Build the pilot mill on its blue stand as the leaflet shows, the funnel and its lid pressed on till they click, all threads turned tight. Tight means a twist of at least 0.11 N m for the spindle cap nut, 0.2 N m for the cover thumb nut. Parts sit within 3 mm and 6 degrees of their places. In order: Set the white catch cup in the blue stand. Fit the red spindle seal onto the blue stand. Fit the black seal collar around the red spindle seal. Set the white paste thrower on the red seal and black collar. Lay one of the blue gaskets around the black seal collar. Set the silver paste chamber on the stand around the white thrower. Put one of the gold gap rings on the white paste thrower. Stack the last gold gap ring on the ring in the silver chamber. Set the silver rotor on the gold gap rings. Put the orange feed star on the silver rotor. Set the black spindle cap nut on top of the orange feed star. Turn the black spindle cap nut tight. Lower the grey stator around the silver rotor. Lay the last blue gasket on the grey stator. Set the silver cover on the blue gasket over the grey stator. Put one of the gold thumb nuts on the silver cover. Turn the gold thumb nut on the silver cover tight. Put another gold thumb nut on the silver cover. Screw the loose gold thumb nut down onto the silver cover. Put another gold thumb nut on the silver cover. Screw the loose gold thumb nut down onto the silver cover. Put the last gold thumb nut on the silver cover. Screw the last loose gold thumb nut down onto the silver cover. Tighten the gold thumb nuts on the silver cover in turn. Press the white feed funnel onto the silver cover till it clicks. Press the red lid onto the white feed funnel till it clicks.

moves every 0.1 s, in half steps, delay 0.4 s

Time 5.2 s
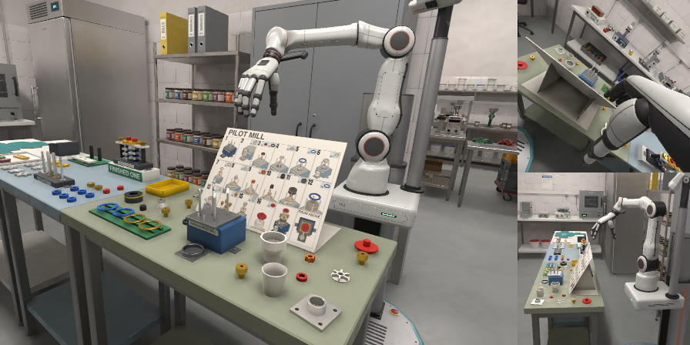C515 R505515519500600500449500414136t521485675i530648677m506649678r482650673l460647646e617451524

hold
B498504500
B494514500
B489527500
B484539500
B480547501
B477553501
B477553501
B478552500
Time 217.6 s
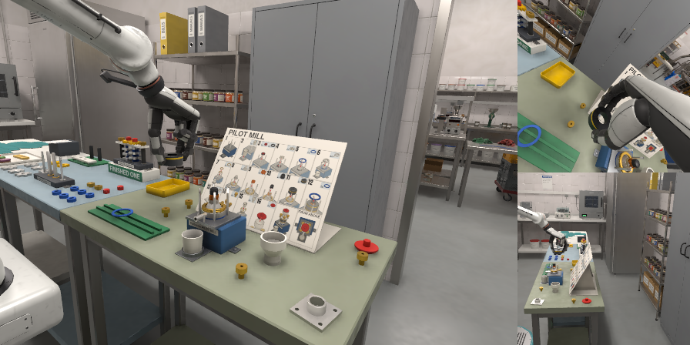C515 R442545454500600502551499586052t521529677i534602678m509603677r486561580l469559572e370452343

R573512435498506498500
R561522445
R543526461
R522528478498502500500
R508518490
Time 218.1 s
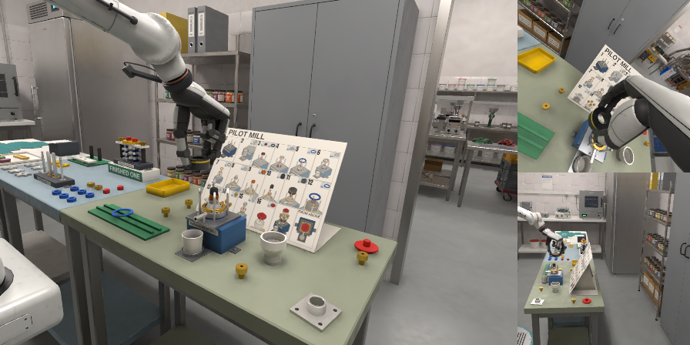C515 R464543435500600502555499584052t521529677i534602678m509603677r486561580l469559572e369452346

R502506498
hold
hold
R498496498
hold
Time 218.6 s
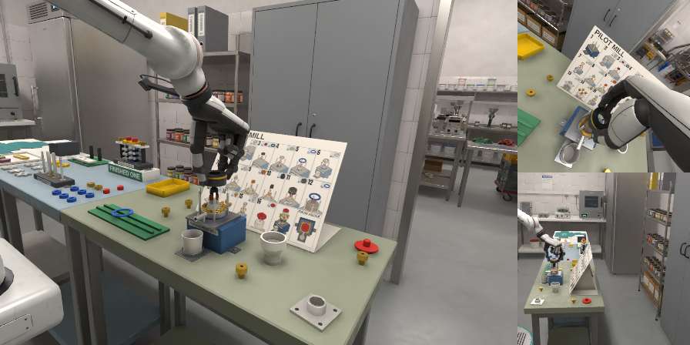C515 R474550426499600501556500583052t521529677i534602678m509603677r486561580l469559572e373451350

hold
hold
hold
hold
R498498500
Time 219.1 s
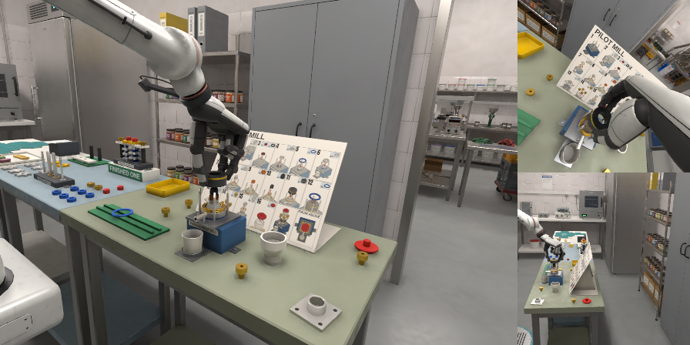C515 R474550426500600500557500582052t521529677i534602678m509603677r486561580l469559572e373451350

Rt503520496
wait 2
R498502500
R498508500
R498514498
R500518498
R500526498
R500534500
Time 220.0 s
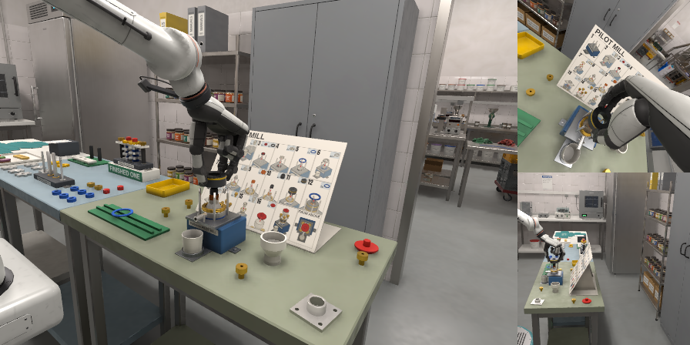C515 R473550426500600500557500582052t522529677i534602678m509602677r486561580l469559572e373451350

R498540500t501520496m500491498
R498536498
R498524498
R500516498
hold
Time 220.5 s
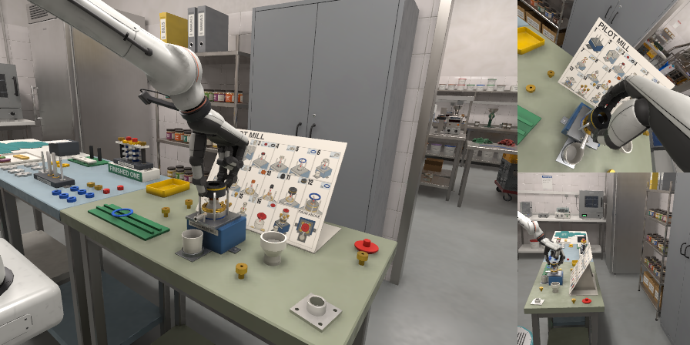C515 R473558426500600500557500582052t522529677i534602678m509602677r486561580l469559572e376451352

R498502498
hold
hold
R498500500
Rt500515497i499493499m500493498
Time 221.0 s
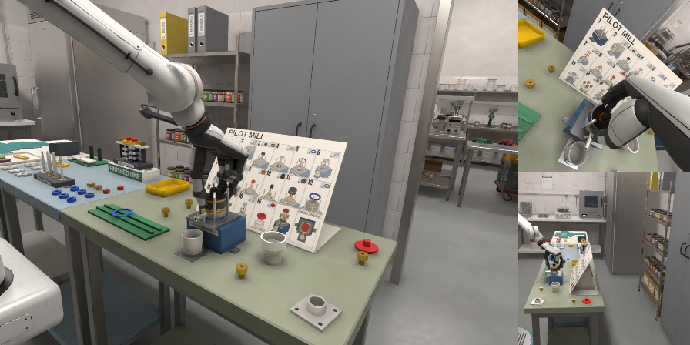C515 R473564426500600500557500582052t522529677i534602678m509603678r486561580l469559572e379451353

Rt500505499i500498499m500498499
Rt500499500i500501500m500501500
Ri500501500m500501500
Rt500499500i500502500m500502500
Rt500498500i500502500m500502500
Rt500495500i500505500m500505500r500499502l500499502
Rt500496500i500504500m500504500r500500505l500500504
Rt500498500r500497508l500499505
Rr500499504l501497507
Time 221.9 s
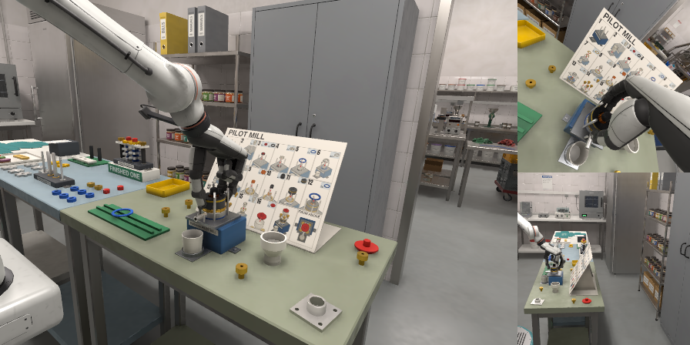C515 R473564426500600500557500582057t522527677i534605678m509605678r486561580l469559572e379451353

Rt500501500r500496506l501497506
Rr500497505l501498504
Rl501500503
Rr500500503l501500502
Rr500501502
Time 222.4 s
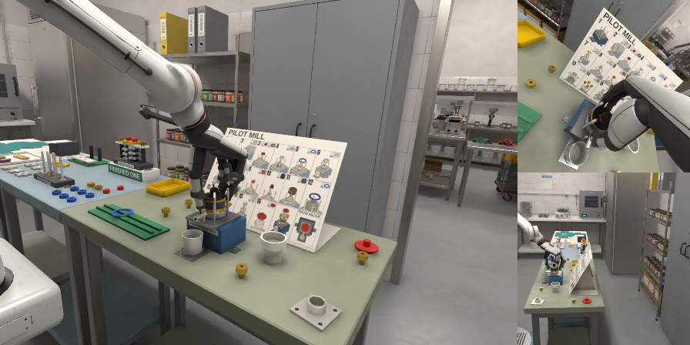C515 R473564426500600500557500582065t521523677i534609678m509609678r486559587l469556580e379451353

R500496500l500500501
R500480498
R498462500t500498500i500501500m500501500
R488452504
R474454512500502500500
R448462523
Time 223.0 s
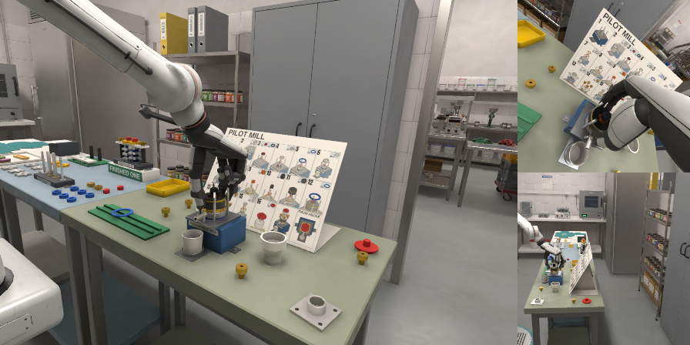C515 R473564426500600500557500582064t521524677i534609678m509609678r486557593l470556584e379451353

R421470533500502500500
R407482539500504500500
R399490544500504500500
R401498545500504502500
R397502546
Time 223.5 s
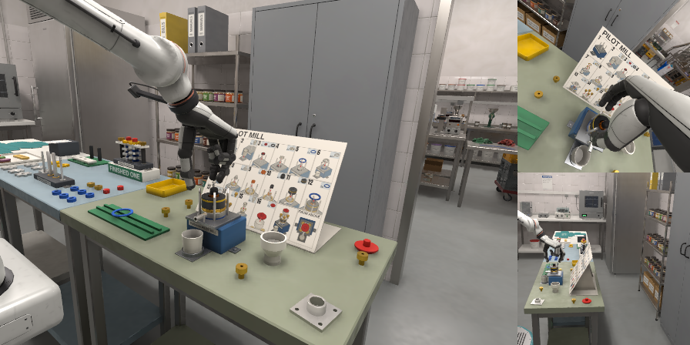C515 R465553430500600501558499582066t521522677i534610678m509610678r486557594l469556585e370452348

R399508544500504502500
R399516544
R401524545502504502500
R403532543
R405544541502504504500
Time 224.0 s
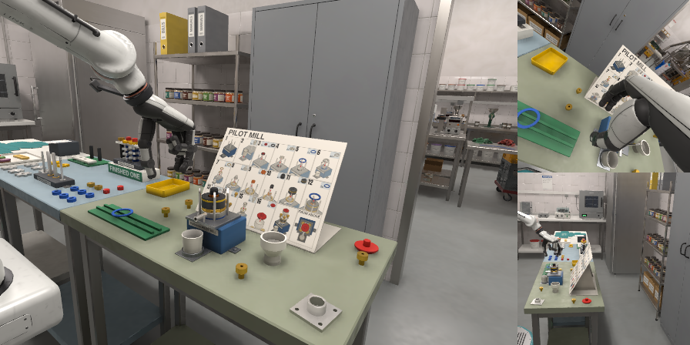C515 R438551441502600500561499579066t521522677i534610678m509610678r486557594l469556585e363454334

R415554537
R434568529500502504500
R454576521500502504500
R476566512
R490548504
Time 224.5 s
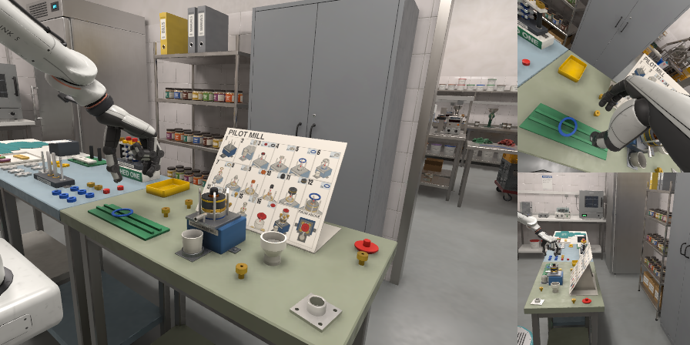C515 R411560453502600500564499577066t521522677i534610678m509610678r486557594l469556585e373454331

R498522498
hold
R502498498
hold
hold
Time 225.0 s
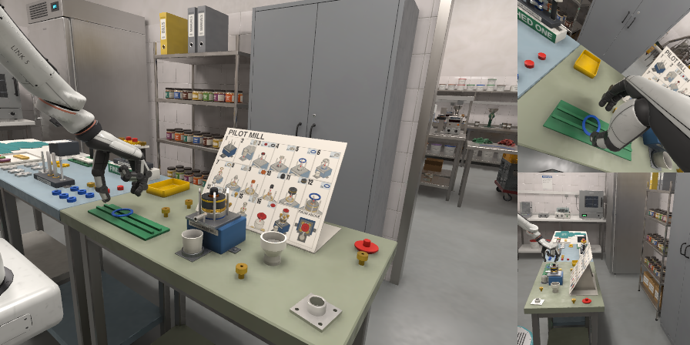C515 R402576457501600499565500576066t521522677i534610678m509610678r486557594l469556585e377451345

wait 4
R502500500
R504500500
hold
hold
R500498498
R500500498500502500500
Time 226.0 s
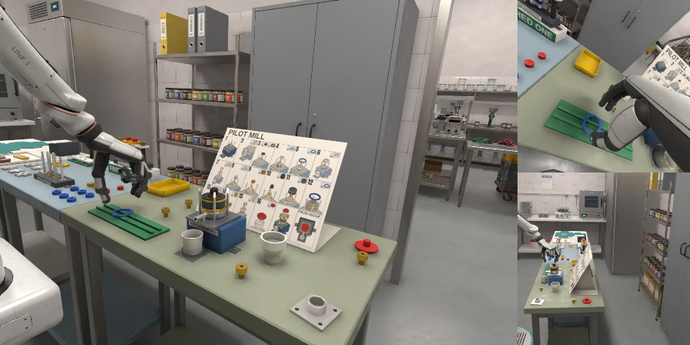C515 R402576457501600500565500576066t521522677i534610678m509610678r486557594l469556585e377451346

R500508496500506500500
R500518498500510500500
R500530498500512500500
R500538496500512500500
R500540496500508500500
R500534498
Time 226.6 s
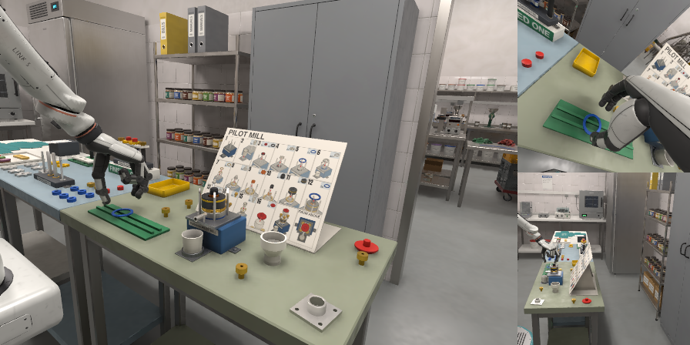C515 R402578457501600500567500574066t521522677i534610678m509610678r486557594l469556585e377451346

R500524498
R502514498
hold
R500500500
hold
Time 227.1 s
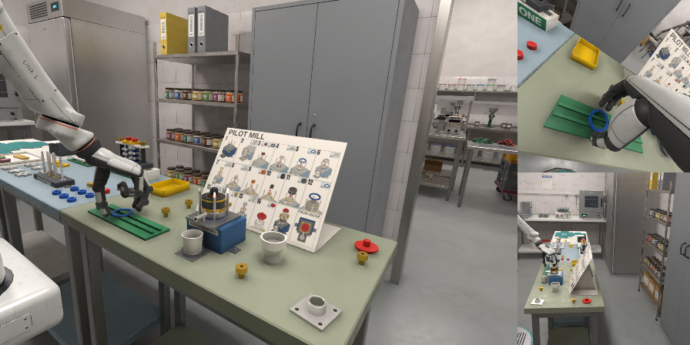C515 R402587456501600499572500569066t521522677i534610678m509610678r486557594l469556585e378451356

Rt500506500i500495500m500495500
hold
Rt500501500i500495500m500495500
Ri500496500m500500499
Ri500496500
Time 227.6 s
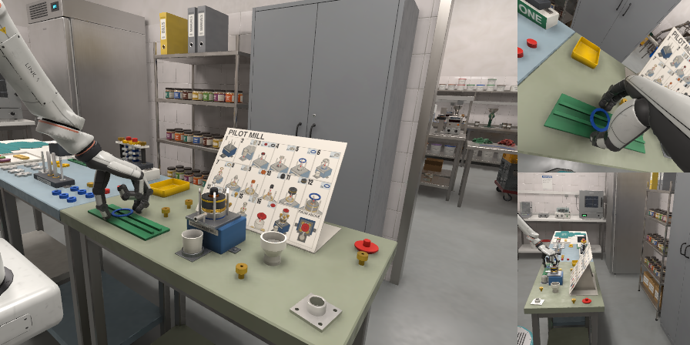C515 R402589457501600499572500569066t521522677i534610678m509610678r486557594l469556585e378451358

Ri500496501
Ri500496500m500501500
Ri500495500
Rt500504499i499498499m500500501
Rt500509499i499498499m500498500r500501497l501500497
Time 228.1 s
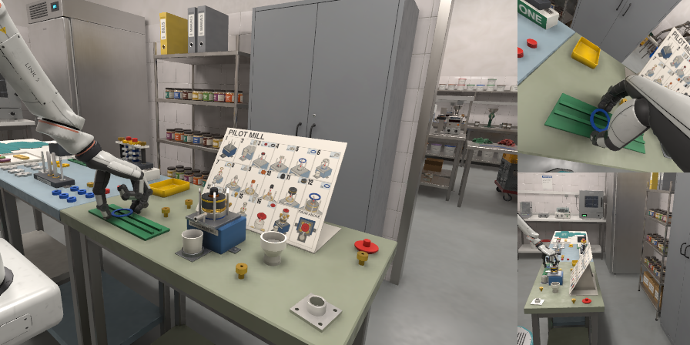C515 R402589457501600499572500569059t521524677i534602678m509608677r486557594l469556585e378451358

Rt501510498i499497499m500497499r500500496l501501496
Rt501509499r500500496
Rm499496499r500500496l501501496
Rr500500496
Rr500501496l501501497
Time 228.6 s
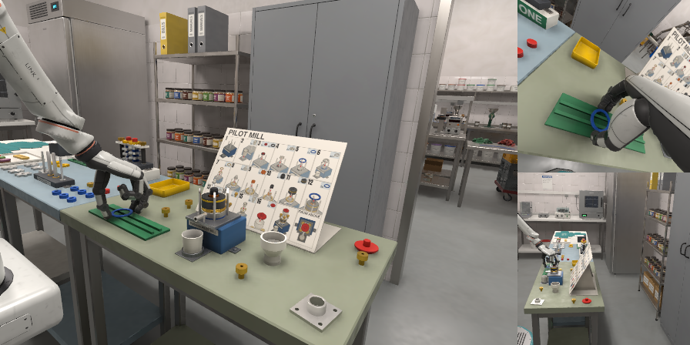C515 R402589457501600499572500569058t521525677i534600678m509608678r486557592l470556583e378451358

Rr500501496l500501497
hold
R502494498r499501496l500501497
R502484498
R504466496i500495499r499501497l500501497
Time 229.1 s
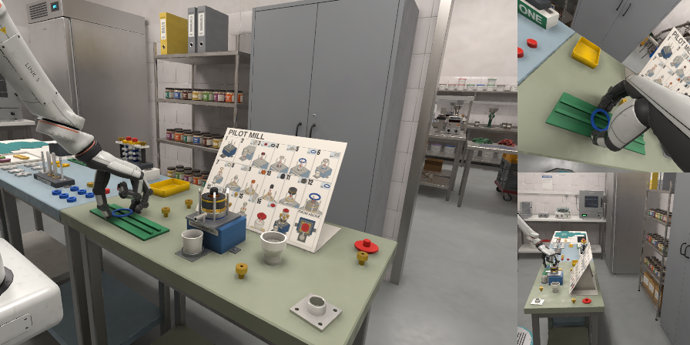C515 R402589457501600499572500569057t521525676i534600678m509608678r486558585l470558577e378451358

R506446496500498500500
R518428492500496500500t500507499i499493499r500502499
R532416484500494500500
R548414477500494500500
R562420473500494500500t501507499r499502499
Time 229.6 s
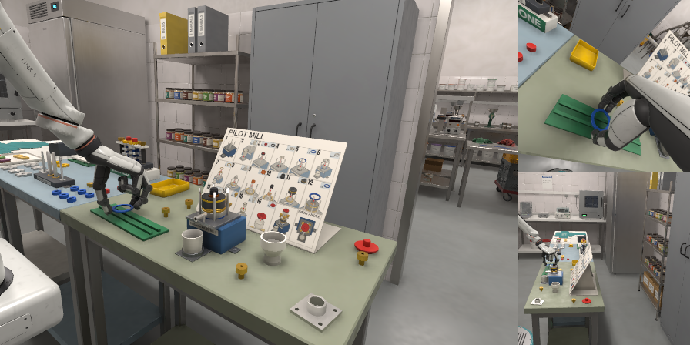C515 R403584456501600500572500569054t521527676i534601678m508604677r486558580l469559573e378451354

R572430469500494500500
R579442465498494498500
R587448461498492498500
R589456459498492498500
R591464459498494498500
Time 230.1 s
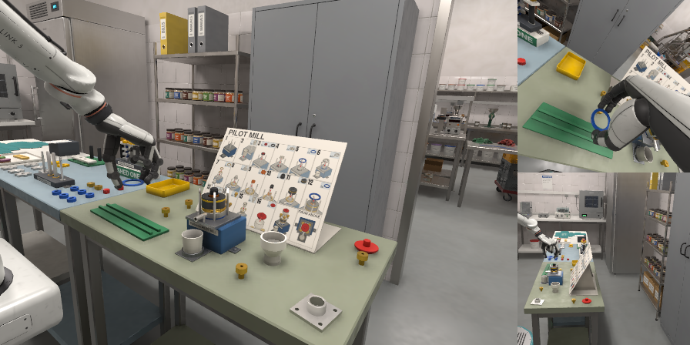C515 R414562451500600501568499573054t520527676i534601678m508604677r486561580l469559572e374453334

R593470459498494498500
R595474459498494498500
R595480457498494498500
R595488457500494498500t502507500
R597496457500494498500
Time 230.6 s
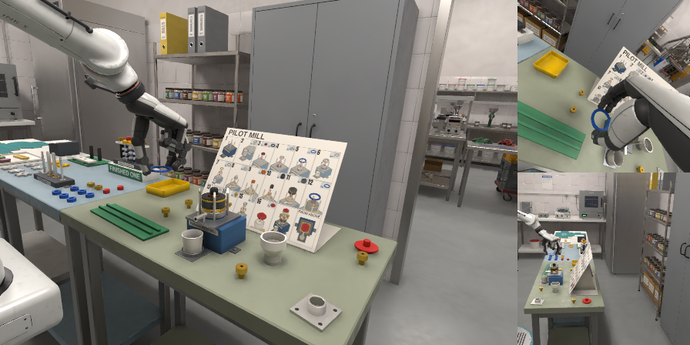C515 R438549441500600501563500577054t520527676i534601678m508604677r485561579l469559572e364455332

R587508461498494498500
R571520467498494498500
R550530477
R528532486
R510526492
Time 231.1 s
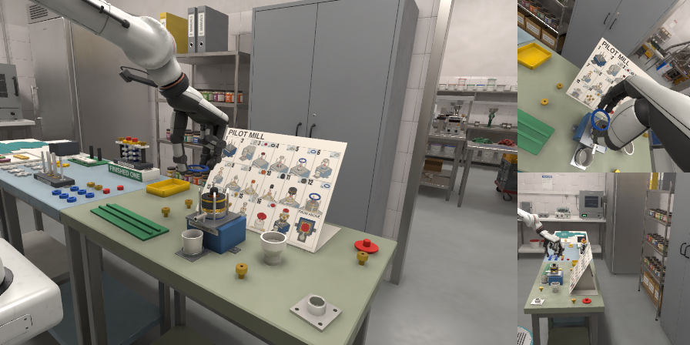C515 R464546430500600501558499581054t521527677i534601678m508604677r485561579l469559572e366452344

hold
hold
hold
R500500500
hold
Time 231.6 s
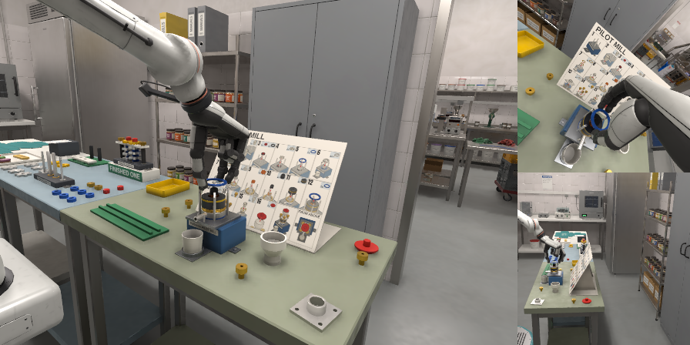C515 R474553426500600501557500582054t521527677i534601678m508604677r485561579l469559572e374451351

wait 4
R498498500
hold
hold
hold
R498504500
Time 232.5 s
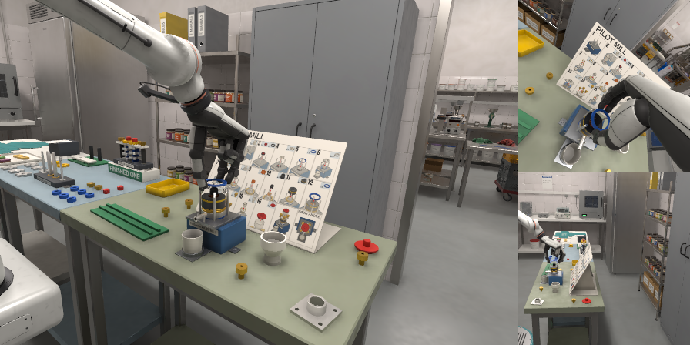C515 R474553426501600501557499582054t521527677i534601678m508604677r485561579l469559572e374451351

R496508502
R496516502
R498520500
R500524498
R500526498
R500522498
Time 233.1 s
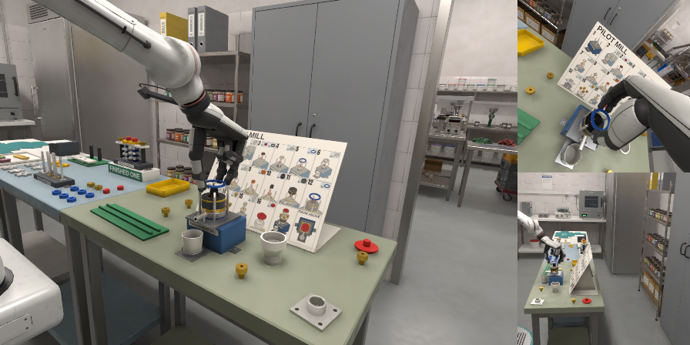C515 R473554426501600501557499582054t521527677i534601678m508604677r485561579l469559572e374451351

R500514500
R498506500
hold
R500500498
hold
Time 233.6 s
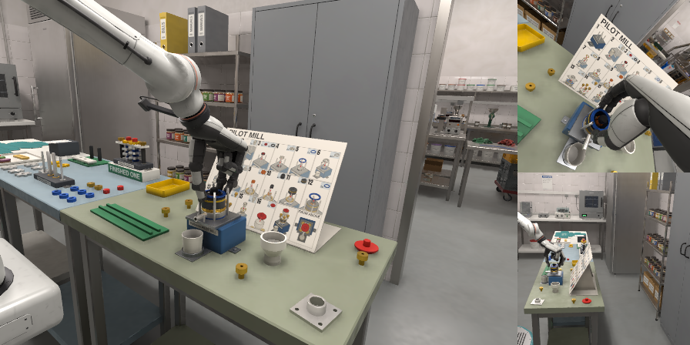C515 R473560426500600500557499582054t521527677i534601678m508604677r485561579l469559572e377451352

Rt502505499i499495499
Rt501502500i500498500
Rt500499500i500501500m500501500l500500501
Rt499499500i500501500m500502500l500500501
Rt500498500i500502500m500503500l501500500
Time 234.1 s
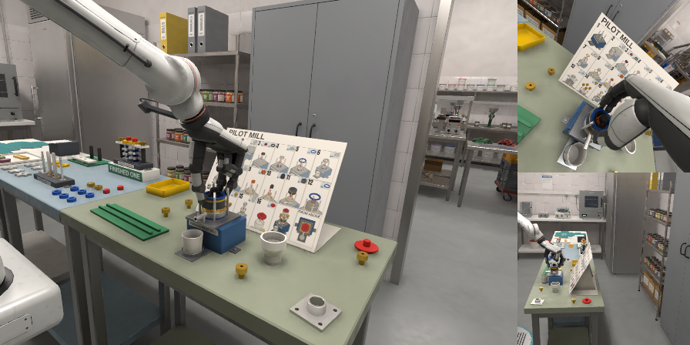C515 R473561426501600501557499582054t521527677i534601678m508604677r485561579l469559572e377451352

Rt500497500i500502500m500503500l501500500
Rt500496500i500504500m500503500
Rt500498500i500506500m500501500r500498503l501498503
Rm500500501r500498504l500498504
Rt500501500r500497509l501497508
Rm500500501r500500506l501499505
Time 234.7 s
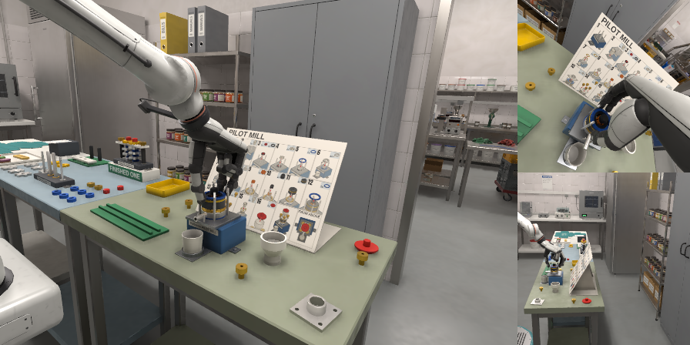C515 R473561426501600501557499582060t521524677i534604678m508607677r485561579l469559572e377451352

Rr500499504l501500504
Rr500500503l501500502
Rr500500503l501500502
Rr500500503l500500502
R498496500t500504500i500496500m500497500r500499503l501499503
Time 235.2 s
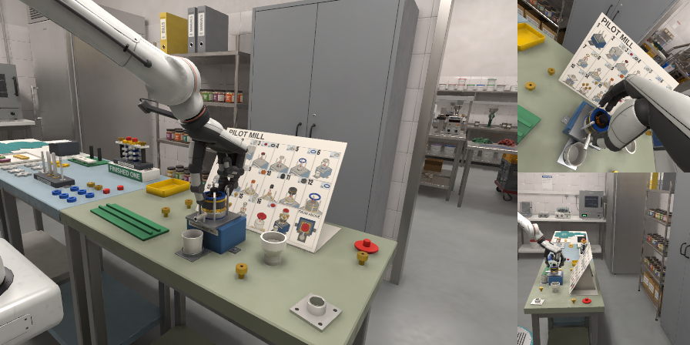C515 R473561426501600501557499582064t521523677i534609678m508609678r485558588l469556580e377451352

R500482498t500509500i500491500m500491500
R502468496t500503500i500496500m500497500
R510462484t501510499i499495499m500495499r500500499l500500499
R524462472500502502500t500502500i500496500m501497500r500500501l500501500
R543470453500504502500t500504500i500495500m501495500
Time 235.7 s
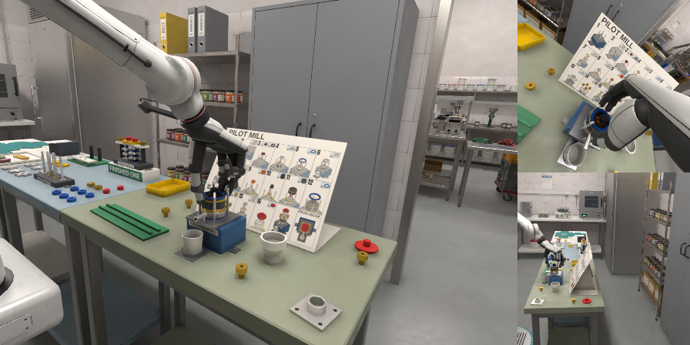C515 R473561426501600501557499582063t521524677i534609678m508608678r486558592l469556584e377451352

R557478435500506500500t500499500i500499500m500499500l501500500
R563488427500506500500t501516497i499493498m499493498r500500498l501500498
R565492425498506500500t500502500i500498500m500498500r500499500l501500500
R565498423498506500500t500507499i500496500m500496500r500500499l500500499
R567502423498506500500t499495501i501502501m500502501r500500501l500500501
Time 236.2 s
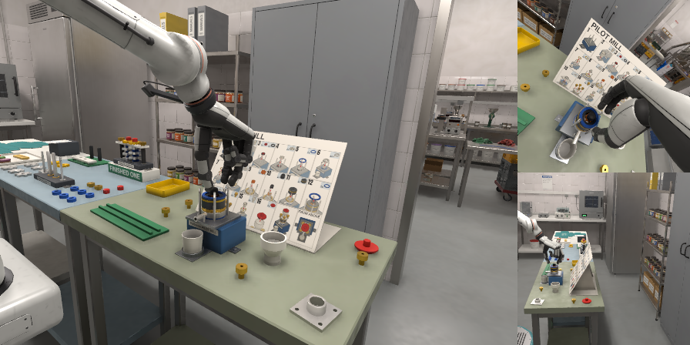C515 R479552420500600501558499582045t521533677i534599678m509600678r486557594l469556585e375451352

R567508423498506500500i500501500
R567512423
R565516425498506498500
R563520427498506498500
R561526427498506498500
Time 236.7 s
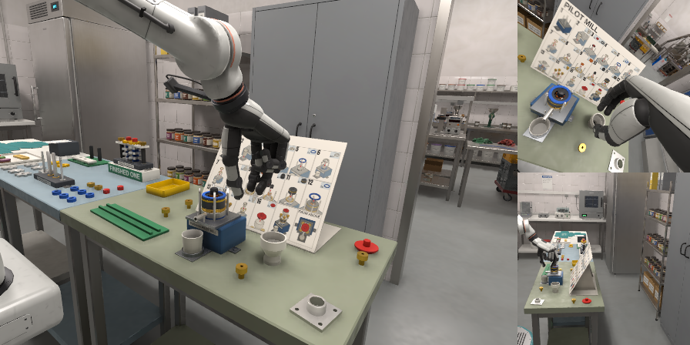C515 R497550400500600501562499578033t522540676i534595678m509595678r486557593l470556584e385451354

R559532431498506498500
R557544435498506498500
R551554443500506498500
R539566455
R524568468498504498500
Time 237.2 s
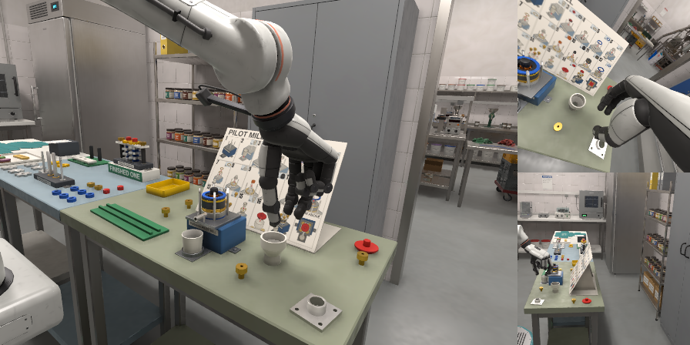C515 R515555379500600501566499575038t521537676i533596678m509597678r486557594l470556584e401454352

R512556484
R504536496
R500520500
hold
hold
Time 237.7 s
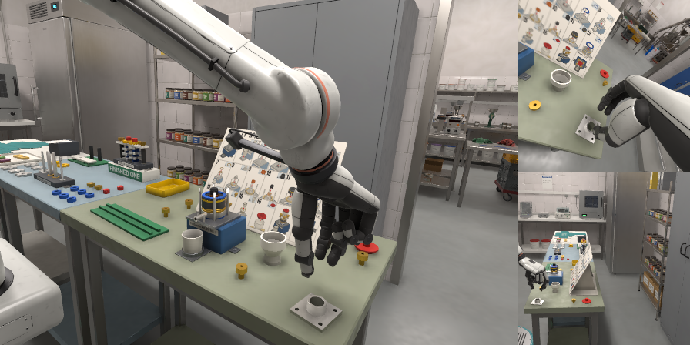C515 R528571365499600501569499572038t521537676i533596678m509597678r486557594l470556584e417460348

hold
hold
hold
hold
hold
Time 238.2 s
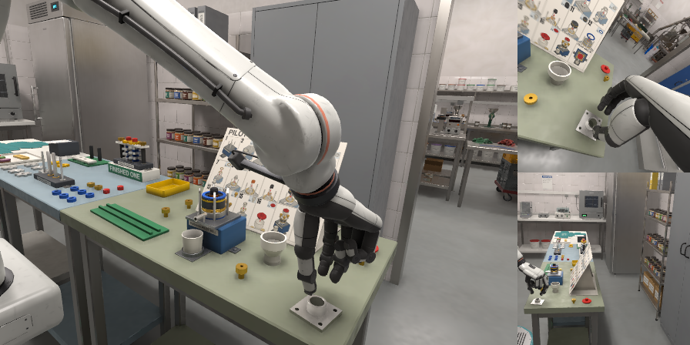C515 R529576364500600501570499572038t521537676i533596678m509597678r486557594l470556584e420462347

hold
R496498502
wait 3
R498514500
R496532500
R496548500
R498548500
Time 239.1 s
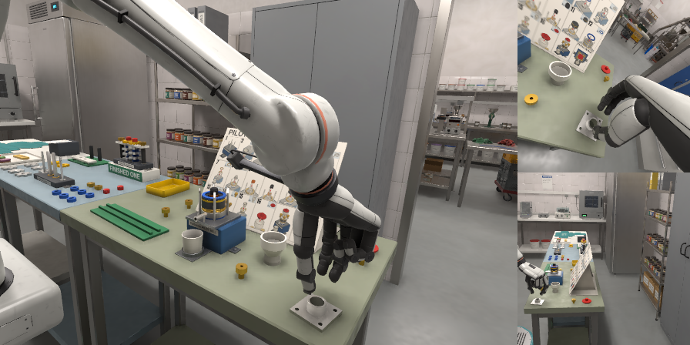C515 R528576364500600501570499572038t521537676i533596678m509597678r486557594l470556584e420462347

R498536500
R498520500
R498508500
hold
hold
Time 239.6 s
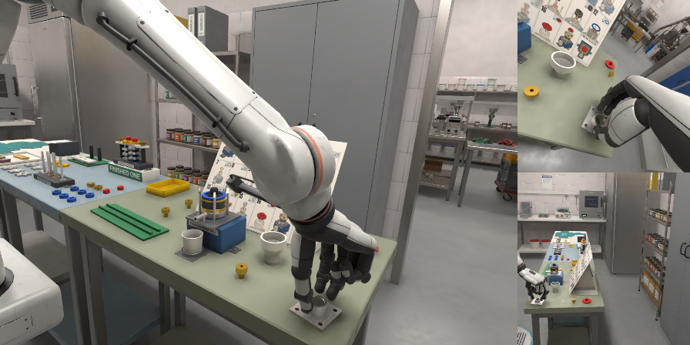C515 R528586364500600501570500572038t521537676i533596678m509597678r486557594l470556584e424464347

Rt500502500i500498500m500497500
Rt500504500i500496500m500495500
Rt500504500i500496500m500495500
Rt500504500i500496500m500495500
Rt500503500i500496500m500495500
Rt500499500i500496500m501500500
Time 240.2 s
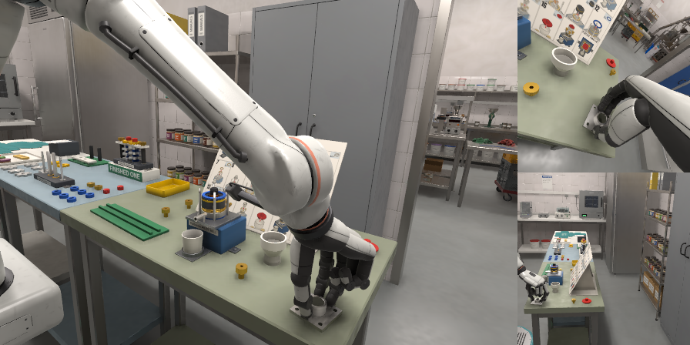C515 R528588364500600501570499572036t521538676i533595678m509595678r486557594l470556584e425465347

Rt500501500i500501500m500499499
Rt501508498i500498499m500496498r500500498l501500499
Rt501515496i499495498m499493497r500500496l501500496
Rt501513497m500493498r500500496
Rr500500496l501501496
Rr500500496l501501496
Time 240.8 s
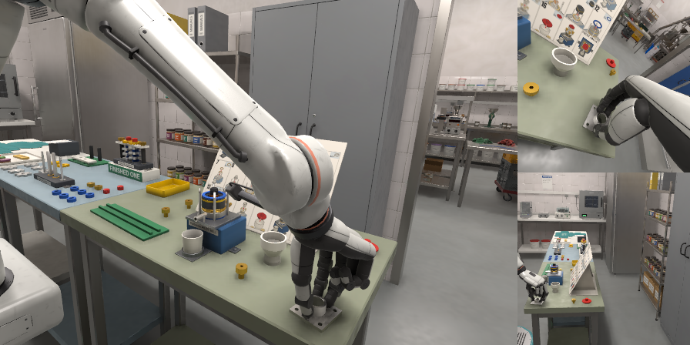C515 R528588364501600501570499572029t521540677i534590678m509591678r486557594l470556584e425465347

Rr500501496
Rr500501496l500501497
Rr500501496l500501497
R498496500
R498488500r500501496l500501497
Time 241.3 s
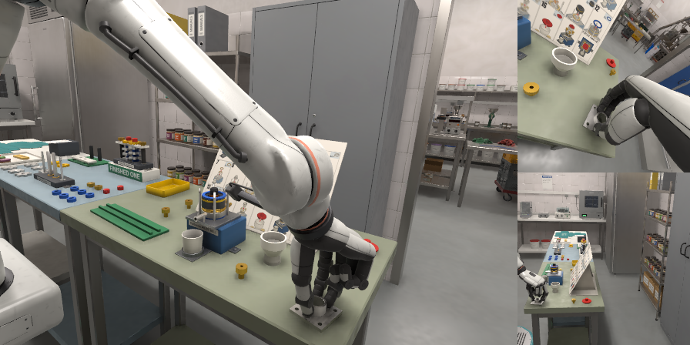C515 R528588364500600501570499572026t522543676i533590677m509590678r486557588l470557579e425465347

R498474502
R494450506t501513497i499494499m499492497r499502498l500501498
R490428510500498500500t501515496m499491497r499502499
R480410522500494500500t501517495i499492498m500490496r499502499
R469404534500494500500r500502499
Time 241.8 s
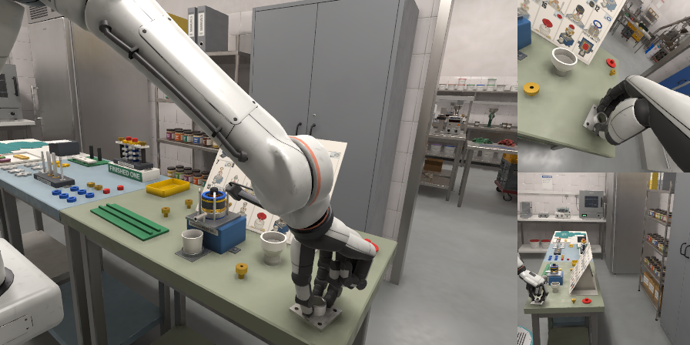C515 R528588364500600501570499572026t522543676i533590677m509590678r486558582l470558574e425465347

R455408547500494500500t501518495i499491497m500490496
R447420557500494502500i499492498
R443432565500494502500
R437440569500494502500
R433446573500494502500
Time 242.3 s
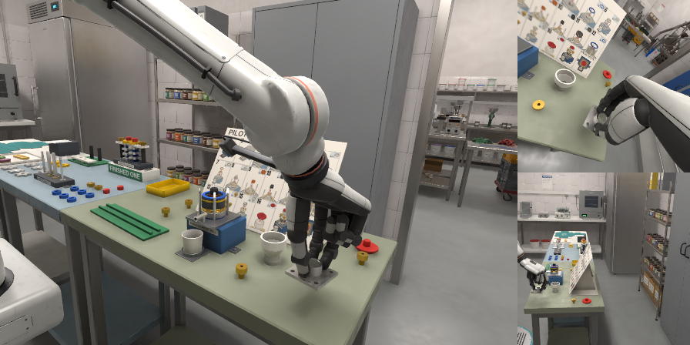C515 R524568369501600501567499574025t522543676i534589678m509590678r486560580l469559572e413458349

R433452575
R431460579502494502500
R429466581502494502500
R429472579502494502500
R427476581502494500500
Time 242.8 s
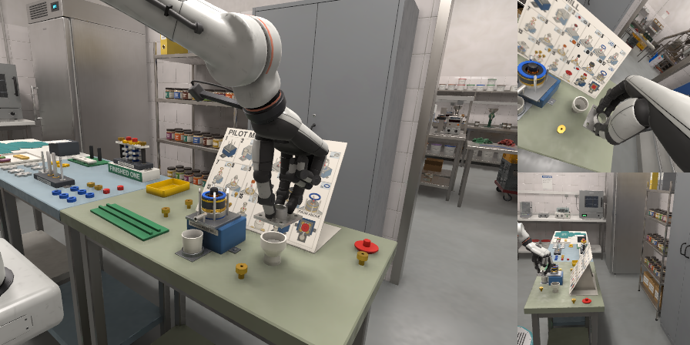C515 R508551386501600500564499577025t522543676i534589678m509590678r486561579l469559572e394452353

R427486581502494500500
R429494579502494502500
R439508569
R449520557502496502500
R467528536
